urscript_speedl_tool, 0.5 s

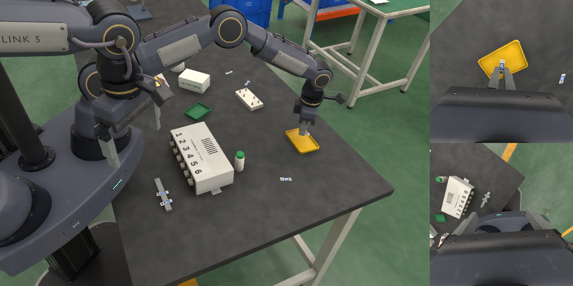R -145 433 443, 0 100 0, -49 0 -87, 110. L 307 736 815, -1 100 0, -24 0 -97, 9. Base. Camera 784, 1 70 71, 100 -1 0

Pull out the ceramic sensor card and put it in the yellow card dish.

speedl(in_tool([0.000, 0.000, 0.000, 0.00, 0.00, 0.00]), a=5) # right
rq_move(0) # right
speedl(in_tool([0.001, -0.002, 0.014, 0.00, 0.00, 0.00]), a=5) # left
rq_move(239) # left
set_base([0.000, 0.000, 0.000])
